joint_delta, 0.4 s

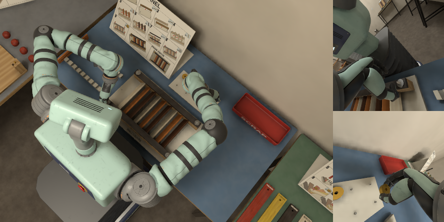R joints 102 34 -110 81 -134 94 -79, 580 -152 911, 0 0 -100, 54 -84 0, 20, tips 13 23 104, 20 56 105, 6 55 105. L joints 58 70 -59 132 144 -99 -53, 256 184 941, 0 0 -100, 90 45 0, 20, tips 14 -17 91, 14 -62 92, 5 -36 62. Torso joints 258. Base. Camera 6 -306 2305, 27 18 -95, 67 -74 5

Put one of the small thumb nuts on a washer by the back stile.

R563608488719465507528485t501512497i499493498m500494498 L500499500500499500500501t500500500i500500500m500500500 B500500500
